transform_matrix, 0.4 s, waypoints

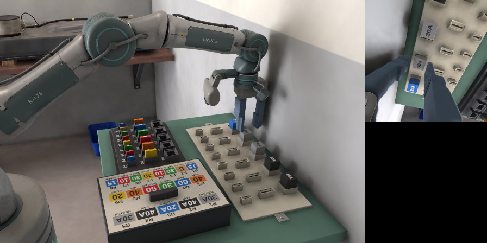R 723 198 870, 0 0 -100, -98 -18 0, 39. Base. Camera 450 -644 1336, 10 88 -46, 99 -11 0
matrix: 0.177 -0.984 0.003 0.723 -0.984 -0.177 0.001 0.198 0.000 -0.003 -1.000 0.870; gripper: 0.039
base: 0.000 0.000 0.000

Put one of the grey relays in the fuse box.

matrix: 0.168 -0.986 0.004 0.725 -0.986 -0.168 0.000 0.199 0.000 -0.004 -1.000 0.843
